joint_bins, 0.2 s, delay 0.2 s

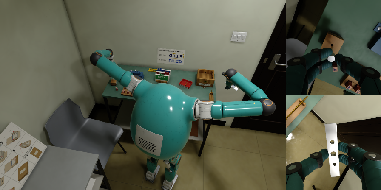R joints 70 87 -48 125 66 -79 84, 501 -322 225, 55 -11 -83, 74 -40 55, 13, tips 0 -16 145, 12 14 147, -12 15 147. L joints 70 115 -91 87 -65 63 -64, 295 657 113, -1 0 -100, 70 -72 0, 3, tips 0 10 145, 12 -10 147, -12 -9 146. Torso joints 469. Base. Camera -775 -342 1257, 60 38 -70, 50 -86 -4

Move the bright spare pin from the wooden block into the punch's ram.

128 128 128 128 128 128 128 1 128 128 128 128 128 128 128 128 128 128 129 130 128 128 130 128 0 128 128 128 128 128 128 128 128 128 128 128 128 128
